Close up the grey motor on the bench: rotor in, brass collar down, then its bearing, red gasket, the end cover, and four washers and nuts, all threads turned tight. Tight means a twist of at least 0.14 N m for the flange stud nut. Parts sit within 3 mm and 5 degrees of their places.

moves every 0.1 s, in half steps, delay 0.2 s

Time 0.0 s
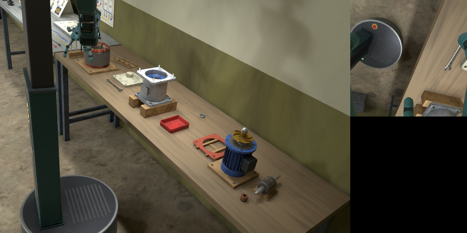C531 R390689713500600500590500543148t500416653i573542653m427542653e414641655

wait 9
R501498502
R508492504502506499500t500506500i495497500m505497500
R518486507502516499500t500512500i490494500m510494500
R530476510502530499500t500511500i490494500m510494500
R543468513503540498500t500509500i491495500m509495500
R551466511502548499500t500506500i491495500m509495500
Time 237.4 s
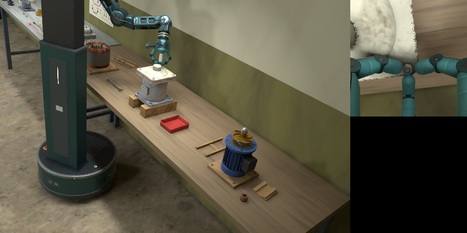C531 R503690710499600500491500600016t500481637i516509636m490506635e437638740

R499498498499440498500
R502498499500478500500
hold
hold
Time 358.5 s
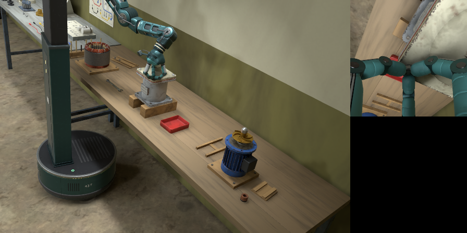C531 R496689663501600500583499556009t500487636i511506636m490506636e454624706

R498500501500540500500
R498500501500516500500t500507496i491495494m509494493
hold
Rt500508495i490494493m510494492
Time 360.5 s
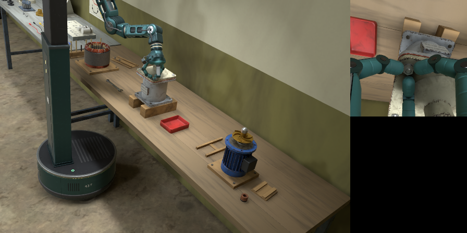C531 R496689663500600501456499590018t500483637i515509637m485509636e436641715

R500500500
hold
Rt500502500i498499500m502499500
R500500500500502500500t500505500i496497500m504498500
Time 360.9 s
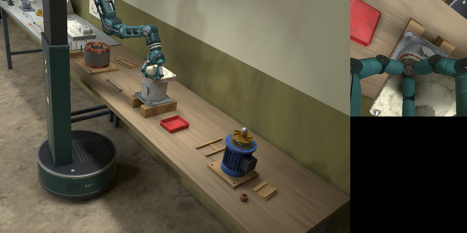C531 R496689663501600500438500579018t500483637i515509637m485509636e432643715

R500500500500510500500t500505500
R498500501501546502500t500505500i495497500m504498500
R500502503501586502500t500499500i499500500m504498500
R501502502500606503500t500502498i497499498m502499498
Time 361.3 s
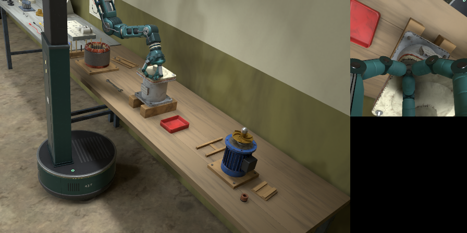C531 R496689663501600501444500583010t500487637i512507637m488507636e433643715

R501502502500610503500t500504497i495497496m504498497
R500502500498610501500m503498497
R500502500500610500500t500504498i496497497
R501500502500610500500
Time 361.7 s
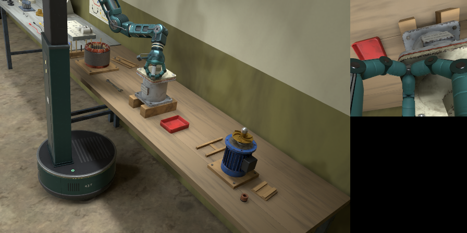C531 R496689663500600501519499598009t500487636i511506637m489506636e441638714

R501500502501610502500i495497496m504497497
R501500502501594502500t500504497
R501502502500576500500
R501502502500566500500
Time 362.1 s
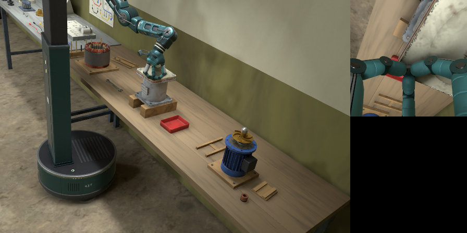C531 R496689663500600501584499554008t500487636i511506636m489506636e453625707

R500500500500550500500t500505497i494496496m506496496
R500500500501524502500
Rt500506496i493495495m507495495
R500500500500500500500
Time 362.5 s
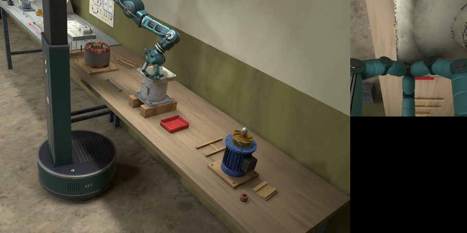C531 R496689663501600500599499517008t500488636i510506636m489506636e460612700

Rt500507496i492494494m508495494
Rt500508495i491494493m509494493
hold
R500502500500498500500t500504497i495497496m505497496
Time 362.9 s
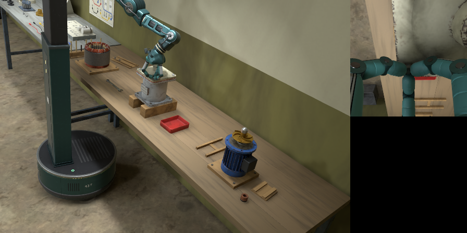C531 R496689663500600500599500514008t500488636i510506636m489506636e462609699

R500502500500496500500t500499500i499500500m501500500
R500502500500480500500i501500500m499501500
R501502502500454500500t500498500i502501500m498501500
R500502500500436500500t500497500i503502500m497502500
R500502500500422500500t500497500i503502500m497502500
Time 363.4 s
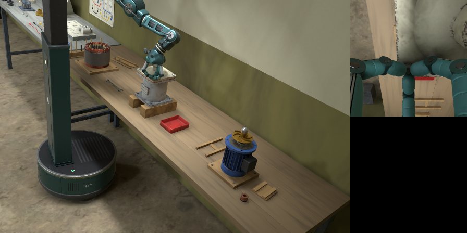C531 R496689663500600501598500520008t500487636i511506636m489506636e461612700

R501500502499404498500t500497500
R498500501499394498500i502501500
R497500502500390500500
R498500501500390500500
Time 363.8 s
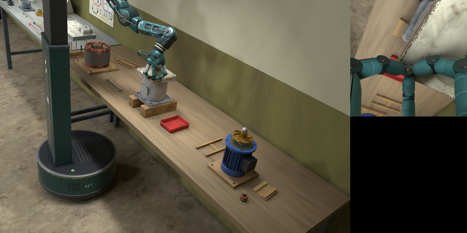C531 R497689663500600501571499571016t500484636i514508636m486508636e452627708

R497500500499390498500
R497500500499390498500
R499500498499390498500
R499500498499410498500
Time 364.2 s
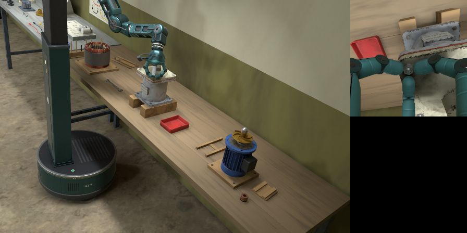C531 R496689663500600501496499600017t500483636i515509636m486508636e440639715

R499500498499454498500
hold
R500500500
hold
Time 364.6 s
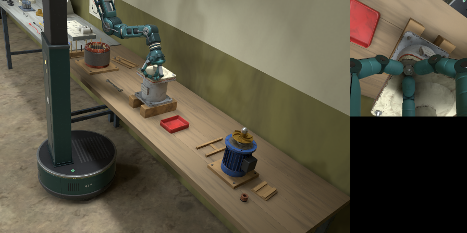C531 R496689663500600500439500579018t500483636i515509636m486508636e433643715

Rt500505500i496498500m504498500
R500500500500502500500
R498500501501524502500i496498500
R498500501501566502500t500504500i496498500m504498500
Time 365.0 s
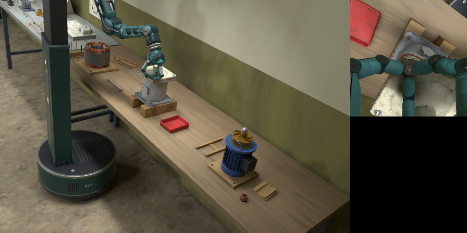C531 R496689663501600500439500579016t500483636i514508636m486508636e432643715

R501500502501598502500t500499500i496498500m499500500
R501502502498608501500t500501499i498499498m502499498
R500502500498588501500t500503497i496498496m504498496
R502502499498546501500t500503498m504497497
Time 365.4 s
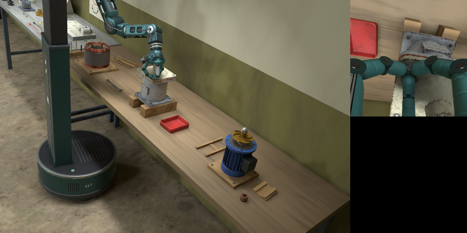C531 R496689663500600501477499597009t500487637i511506637m489506637e437641715

hold
R502500499500502500500t500503498i495497497m505497497
Rm506497497
Rt500504498i494496496m506496496
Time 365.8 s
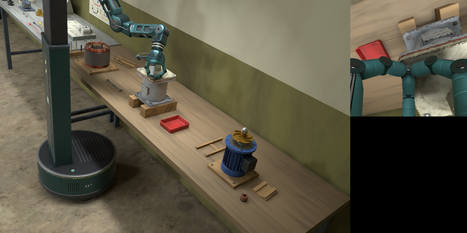C531 R496689663500600500518500598009t500487636i511506636m489506636e442637714

R500500500500498500500t500502499i496498498m503498498
R500502500500496500500t500501500i499500500m500500499
Rt500499500i501500500m499501500
R500502500500498500500t500498500i502501500m498501500
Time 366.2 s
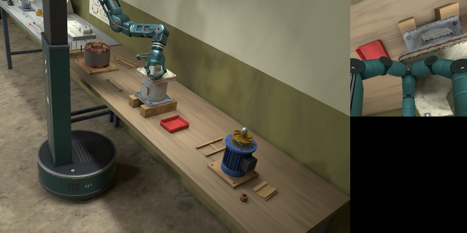C531 R496689663500600500518500598008t500487636i511506636m490506636e443637714

Rt500497500i503501500m497502500
Rt500497500
Ri502501500m498501500
Rt500496501i504502500m496502501
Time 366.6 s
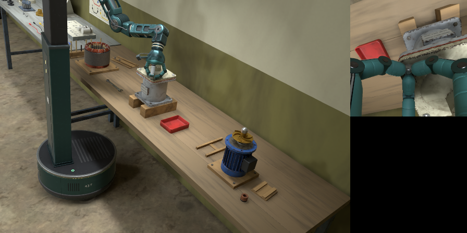C531 R496689663500600500516500599012t500486636i512507636m488507636e442637714

Rt500496501i504502500m496502501
hold
hold
R500498500
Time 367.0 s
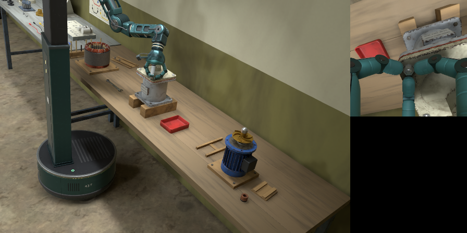C531 R496689663500600500516500599020t500481636i516509636m484509636e442637714

R500494500500504500500
R500488500500510500500
R500480500500516500500
R500476500500520500500
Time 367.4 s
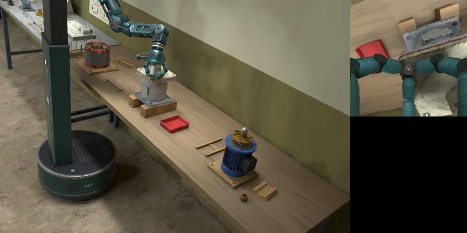C531 R496689663500600500518500598023t500480637i517510636m483510637e442637714

R501474502500522500500
R501478502500520500500
R500484500500514500500
R500490500
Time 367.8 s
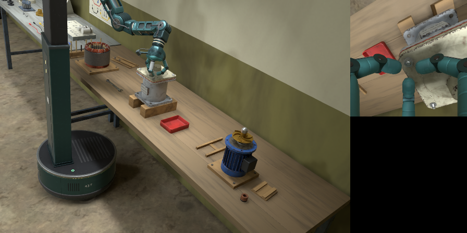C531 R496684663500600500533500595023t500480637i517510636m483510637e445635713

R500496500501502502500
hold
hold
R503486498499498498500t500498500i501501500m499501500
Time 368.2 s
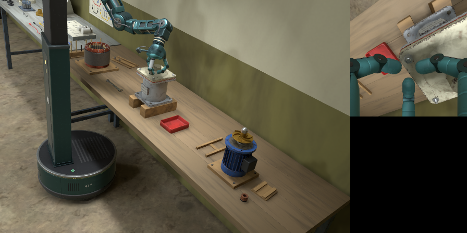C531 R496682663500600500537500593023t500480637i517510636m483510637e446634712

R506468495495496496500
R514438495492492493500t500499500
R518412497490486490500
R518394514488478491500
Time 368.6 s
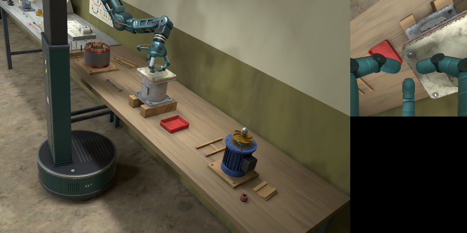C531 R497677662502600498535501594026t500479637i518510636m482510637e446634712

R514396537488472494500
R509420574489466499500
R501452603492462503500
R496486619496460508500
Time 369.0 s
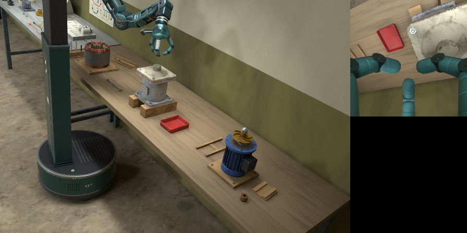C531 R501655667509599490518508598026t500479637i518511636m482511637e448633714

R492510625500462510500
R488524623501462512500
R484532621503462513500
R480536619504462515500
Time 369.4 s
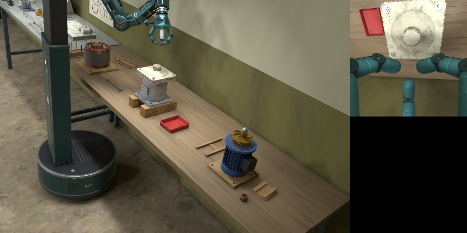C531 R500653693507599489489511599026t500479637i518511636m482511637e445639727

R478538615504462512500
R472540615504462512500
R467540614503462513500
R463538612503460513500
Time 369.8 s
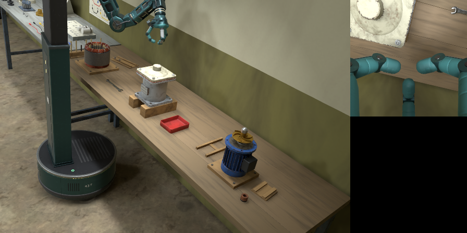C531 R496660715501600491463508593026t500479637i518511636m482511637e437645739

R461538610503458513500
R459536610501456512500
R453536609502454509500
R450536609502454509500
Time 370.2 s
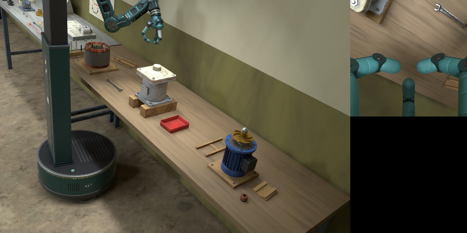C531 R487669743493599491434502575026t500479637i518511636m482511637e427649747

R447534609503454508500
R446534607503454508500
R443532607505452506500
R443532607505454504500
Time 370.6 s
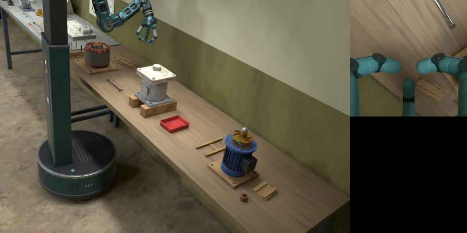C531 R475677767491599488412497547026t500479637i518511636m482511637e417651751

R443532607507456502500
R442532605507458502500
R442532605508460501500
R440534606509464498500
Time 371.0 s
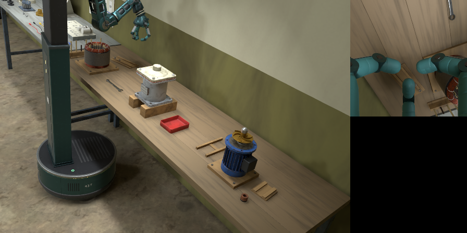C531 R463684790492599487401494514026t500479637i518511636m482511637e411652754

R439538605509466498500
R438542600510470500500
R436544597510472500500
R435550593512476499500
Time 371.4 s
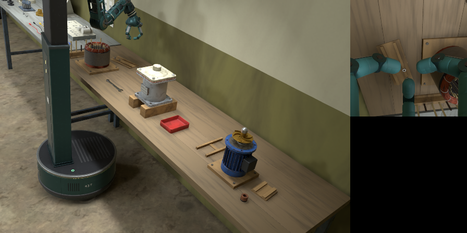C531 R451691809496599489401495489026t500479637i518511636m482511637e407652758

R434558588510478497500
R434568581509482498500
R434574571509484498500
R440578554509488498500
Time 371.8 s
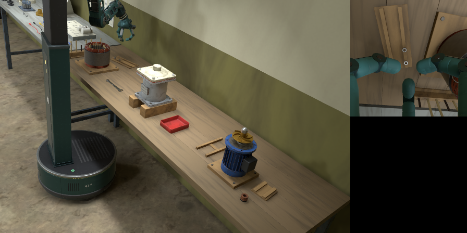C531 R436702829499600495405497470026t500479637i518511636m482511637e404651764

R448576537507490500500
R463558524504494499500
R477538510503496500500
R491518505
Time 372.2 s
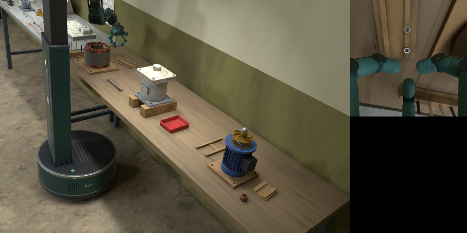C531 R422720842500600499409500460026t500479637i518511636m482511637e401649770

hold
hold
hold
hold
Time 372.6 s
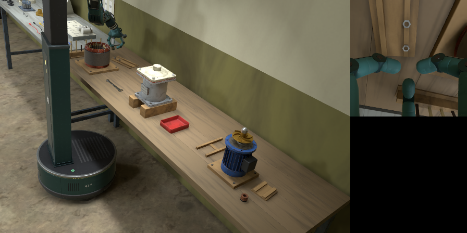C531 R420723843500600500409500458026t500479637i518511636m482511637e400648772

R500510500e500510500
R500526500e500526500
R500538500e500538500
R500538500e500542500
R500528500e500532500
